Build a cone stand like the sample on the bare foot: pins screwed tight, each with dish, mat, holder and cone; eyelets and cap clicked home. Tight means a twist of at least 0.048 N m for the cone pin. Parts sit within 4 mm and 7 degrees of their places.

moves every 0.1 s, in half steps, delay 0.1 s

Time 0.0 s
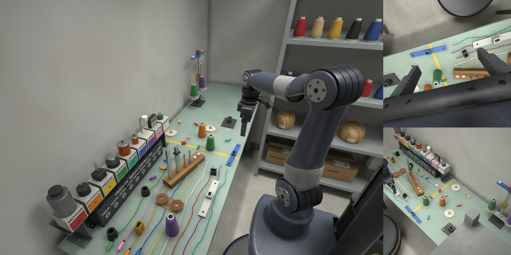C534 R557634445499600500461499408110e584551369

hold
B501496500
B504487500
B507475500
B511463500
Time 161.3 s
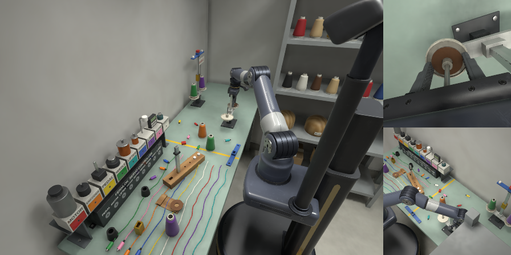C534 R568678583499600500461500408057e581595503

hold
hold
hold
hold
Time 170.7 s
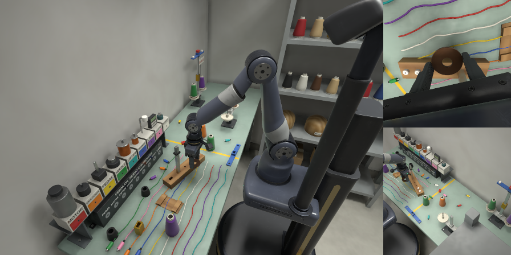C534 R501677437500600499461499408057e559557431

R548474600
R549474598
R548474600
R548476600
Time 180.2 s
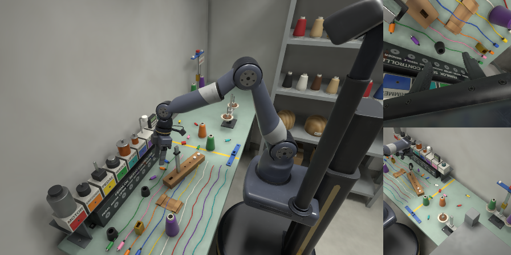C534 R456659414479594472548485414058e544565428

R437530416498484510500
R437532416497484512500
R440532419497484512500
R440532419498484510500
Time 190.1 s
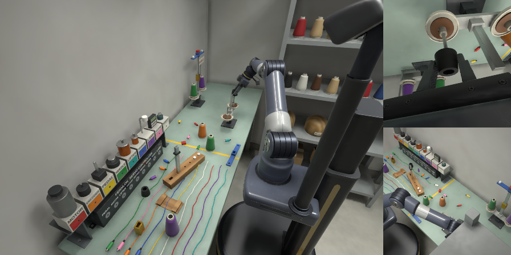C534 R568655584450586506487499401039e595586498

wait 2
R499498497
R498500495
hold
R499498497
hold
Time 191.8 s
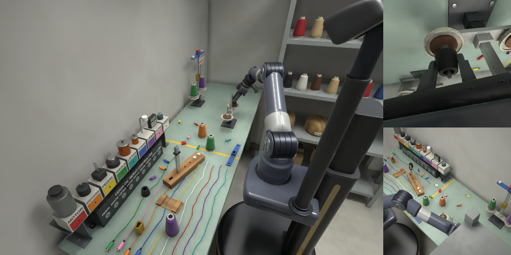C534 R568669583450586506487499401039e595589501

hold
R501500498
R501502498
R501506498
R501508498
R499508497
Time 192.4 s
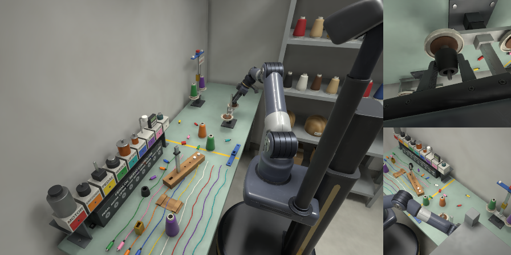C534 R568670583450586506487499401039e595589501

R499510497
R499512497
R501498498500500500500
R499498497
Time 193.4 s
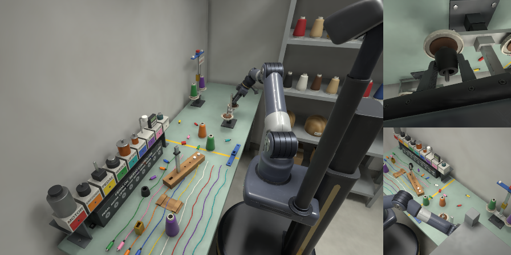C534 R568671583450586506487499401039e595590501

hold
R501494498
hold
hold
hold
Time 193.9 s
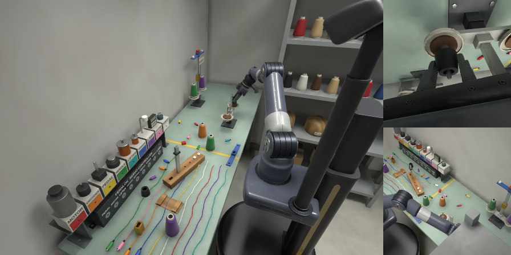C534 R568669583450586506487499401039e595589501

hold
R498500499
R498502499
R498504499
R501508498
R501510498
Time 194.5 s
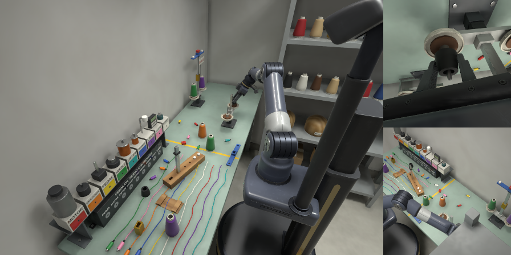C534 R568670583450586506487499401039e595589501

R501510498
R499508497
R499510497
R501510498
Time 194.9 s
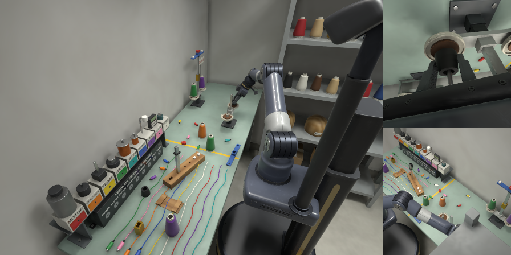C534 R568673583450586506487499401039e595590502

R501510498
hold
hold
hold
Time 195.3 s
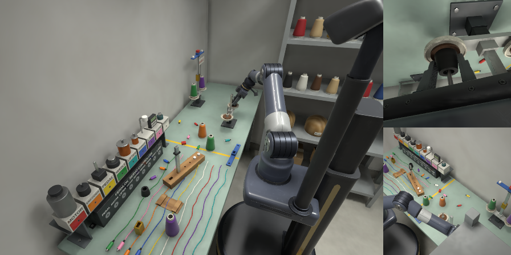C534 R568675583450586506487499401039e595591502

hold
R499498497500500500514
hold
hold
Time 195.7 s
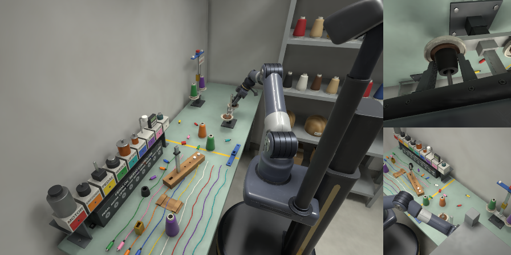C534 R568675583450586506487499401050e595591502

hold
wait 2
R501478498
R501456498
R499430497
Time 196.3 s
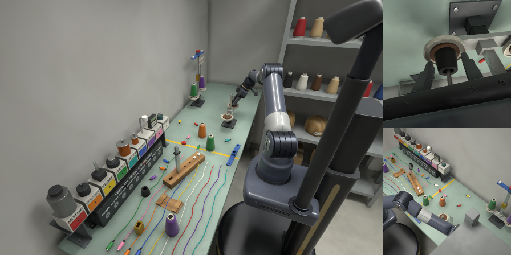C534 R568672583450586506487499401053e595589501

R494414493
R482400486501498498500
R471400475
R456404465502498496500
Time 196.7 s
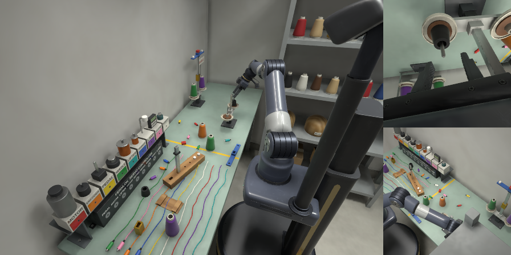C534 R565653581450587506487500401053e593581494

R447418455500498494500
R435430443500498494500
R431444435500498494500
R426456429500496494500
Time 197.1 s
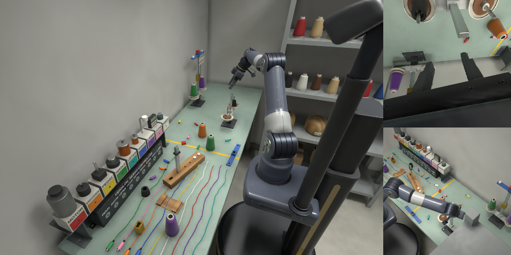C534 R553636571454589506488501401053e586570482

R424468426500496494500
R423478423500496494500
R424486421500496494505
R424494421500496494500
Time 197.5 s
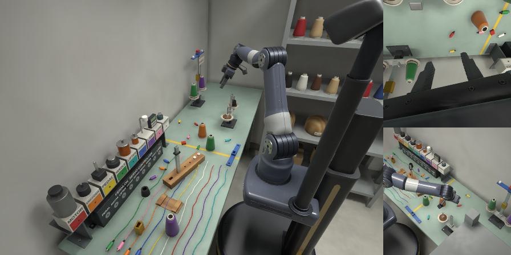C534 R539630557458591505491502400053e582564472

R425498420499498493500
R426502418499498493500
R428508417500496494500
R430512417500496494500
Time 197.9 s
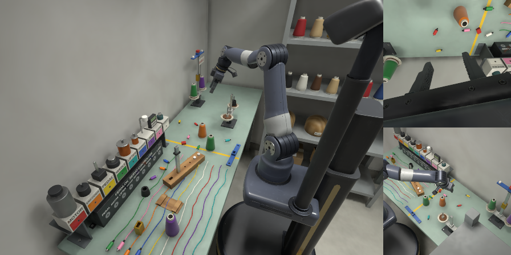C534 R522630539463593504493502400058e577559461

R432514418500496494500
R432518418500496494500
R431522416499496493500
R432524414499496493500
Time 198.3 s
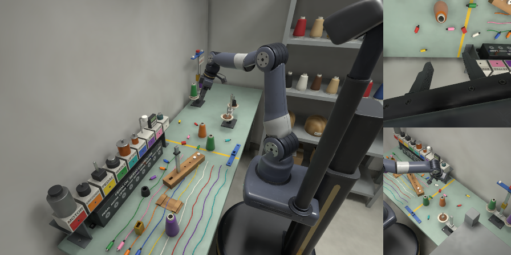C534 R505634519468595504496503400058e572557451

R435526415500496494500
R439528417500496494500
R439530417499496493500
R440532415499496493500
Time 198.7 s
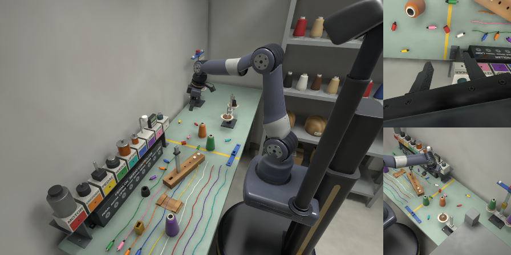C534 R491640500474596503499503400058e566557447

R440534413499496493500
R444536415500496494500
R443538416500496494500
R444540415499498493500
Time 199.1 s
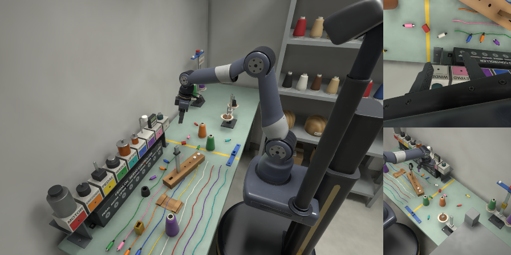C534 R479647484479598503502503400058e560559444

R445540413498498495500
R448540416498496495500
R450542417499496493500
R450546415499496493500
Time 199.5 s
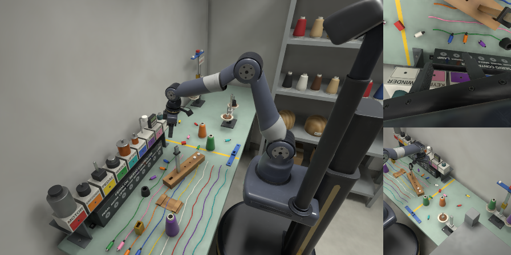C534 R467656465484599501504502400058e549563440

R451546413500496494500
R454546416500496496500
R453550414498496495500
R457552415499496493500
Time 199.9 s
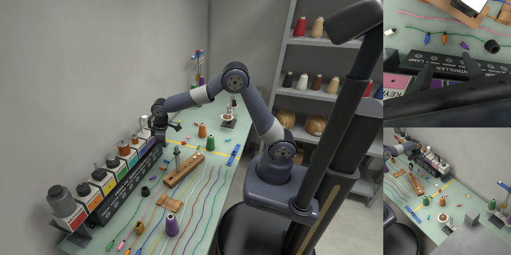C534 R456667446490599501507502400058e537570434

R459552414499496493500
R460554417498496495500
R462558418498496495500
R466558424498496495500
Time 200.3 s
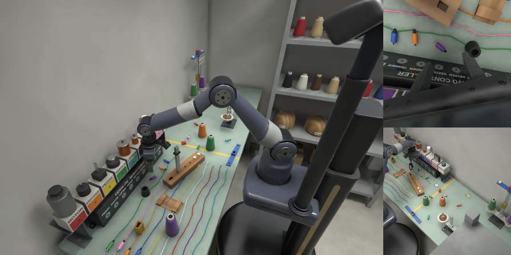C534 R447679427495600500510501401058e524581427

R472554432500498496500
R483544452500498496500
R492530473
R497514490
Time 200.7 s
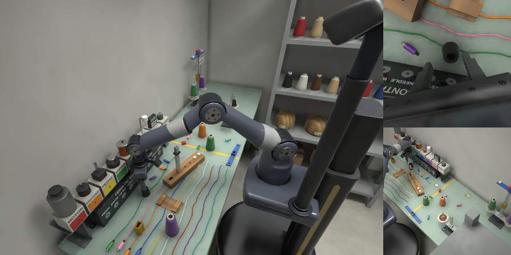C534 R440691413500600500512500401058e515594419

hold
hold
hold
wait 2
R505498504
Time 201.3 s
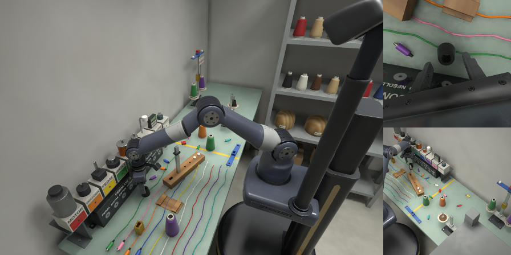C534 R440693411500600499512499401058e514595419

R504496506
hold
hold
hold
R504520502
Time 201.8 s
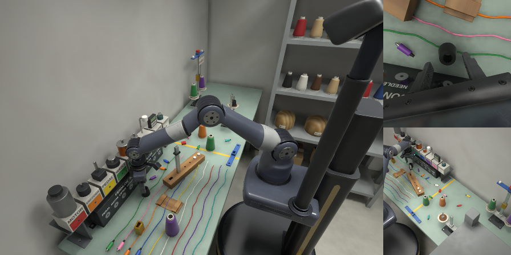C534 R440693412500600499513499401058e515595419

R504540500
R503542499
R502532501
R502516501
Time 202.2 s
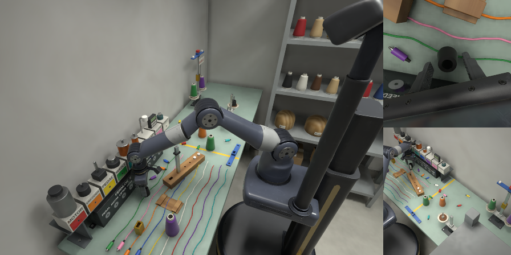C534 R440699412500600499512499401058e513598419

hold
hold
R502498501500500500460
R502498501500500500460
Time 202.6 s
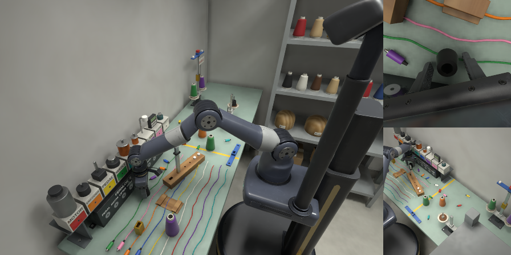C534 R440702412500600499512499401058e512600419

R502498501500500500460
R502496501500500500460
R504498502500500500490
R504498502500500500490
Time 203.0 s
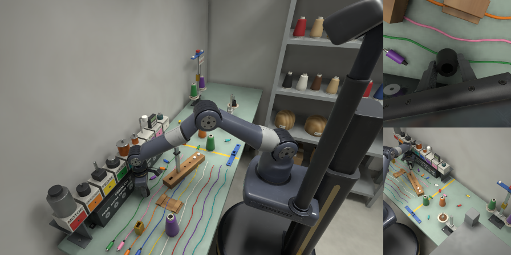C534 R440702412500600500512500401039e512600419

R502498501500500500490
hold
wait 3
R505476504
R506452511
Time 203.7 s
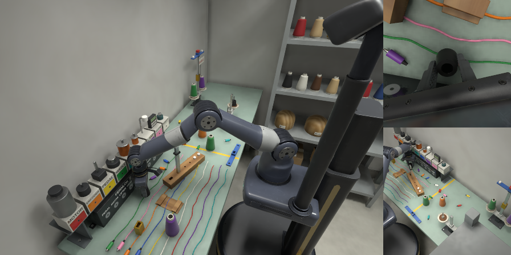C534 R440700412501600500512500401039e512599419

R515430532
R526426554500498500500
R535430573
R542440582500496500500
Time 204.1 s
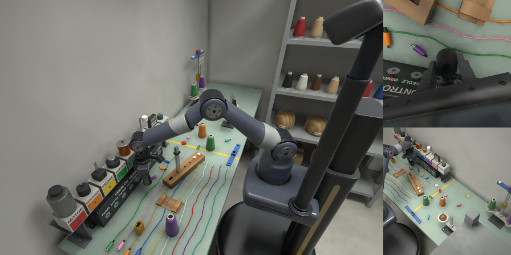C534 R444687420500600499513500401039e517590422

R548448589500496500500
R552454590500496500500
R555458592500496500500
R558460591500494500500
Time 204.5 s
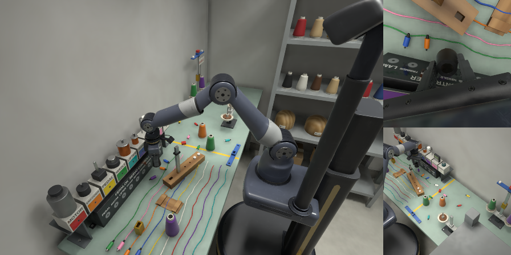C534 R454676439499600499516499401039e527579432

R559466589
R560468591501496498500
R564470591501494498500
R565472589
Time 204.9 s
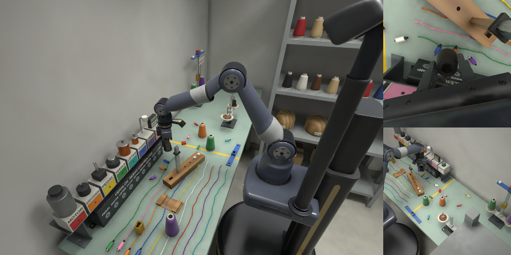C534 R466669459500600499520499402039e537571440

R567474586502496501500
R568474586500494500500
R569476584
R570478583501496498500
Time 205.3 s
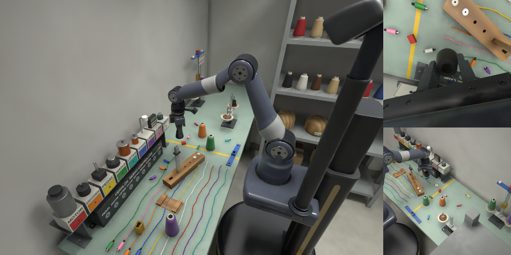C534 R481664478499600499524499403039e547565447

R571478581503494499500
R574478582
R577482581500496500500
R577482581500494500500
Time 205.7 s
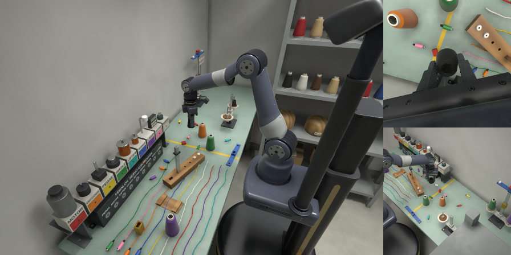C534 R497659496499600499527500404039e556562452

R577482577
R579482576503496499500
R583484577503494499500
R582486575500494500500
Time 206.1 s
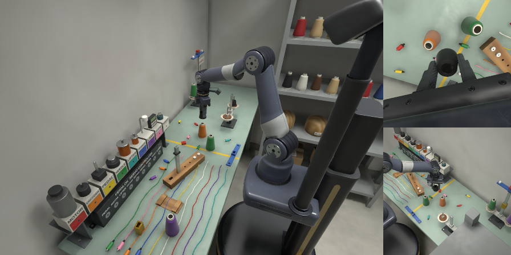C534 R513656513499600500531500405039e564561457

R585488573500496500500
R586490570501496498500
R589492569501496498500
R586494565500496500500
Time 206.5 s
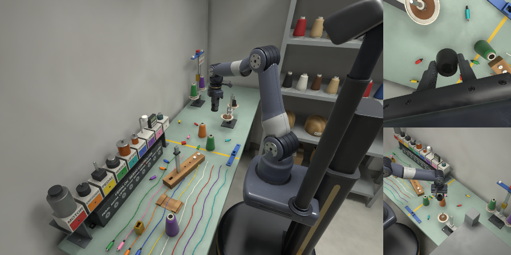C534 R532653530499600499534500406039e570561462

R587498562500496500500
R579502554503496499500
R555510535503496499500
R535512521
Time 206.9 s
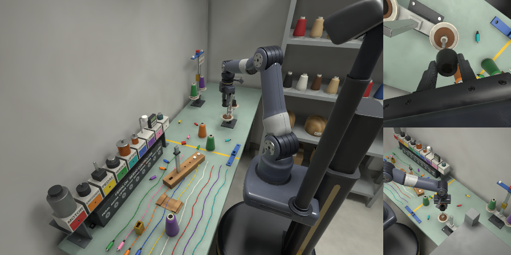C534 R549654542499600500537500407039e576563469

R516510509
hold
hold
hold
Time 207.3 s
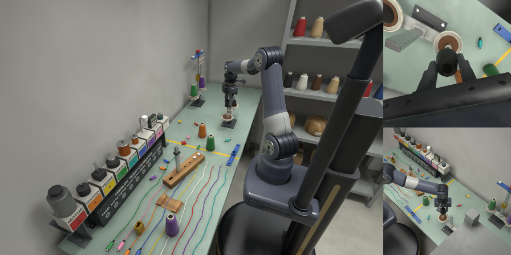C534 R552656544499600500538501407039e578564471

R501498498
hold
hold
R500500496
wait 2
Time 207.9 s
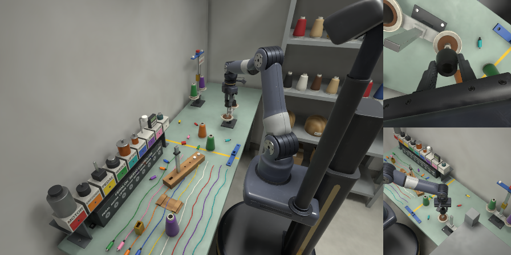C534 R552656544499600500538501407039e578564470

hold
R503530499
R503560499
R502566501
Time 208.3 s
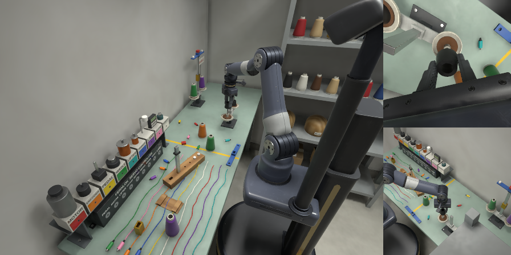C534 R553660544499600500538500407039e577564471

R501552498
R501532498
hold
hold
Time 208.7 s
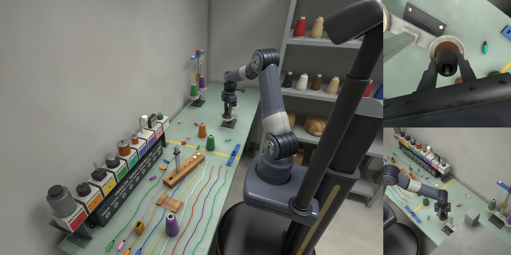C534 R553670544499600500538501407039e576567476

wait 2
R501500498
R501504498
R501508498
R501510498
R500510500
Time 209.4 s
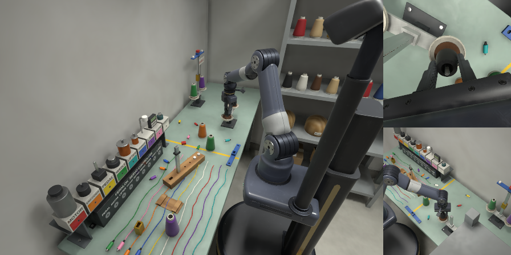C534 R553671544499600500538501407039e576567476

R500510500
R501510498
R499510497
R499510497
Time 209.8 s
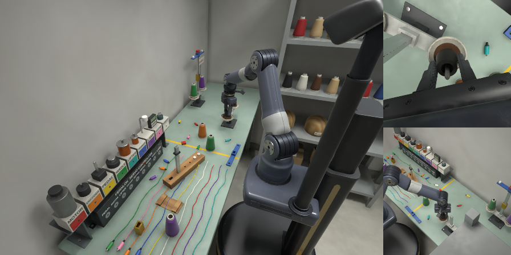C534 R553673544499600500538501407039e575568477

R501508498
hold
hold
R500498500
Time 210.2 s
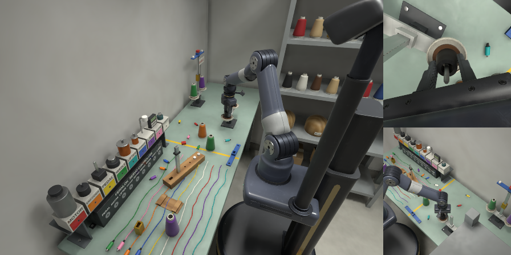C534 R553675544499600500538501407039e575569478

hold
hold
R501498498500500500514
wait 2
R500500500
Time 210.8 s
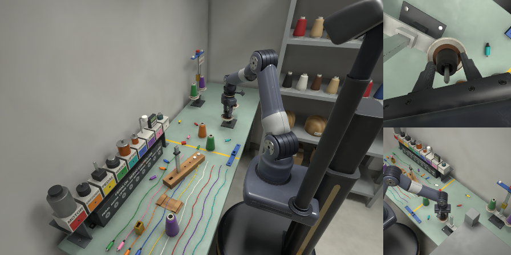C534 R553675544499600500538500407053e575569477

hold
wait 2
R501478498
R498456495
R485440479
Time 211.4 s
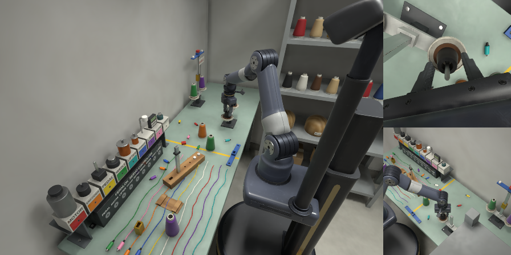C534 R552672544499600500538501407053e575568477

R469436459
R454442438
R445454423
R442464416
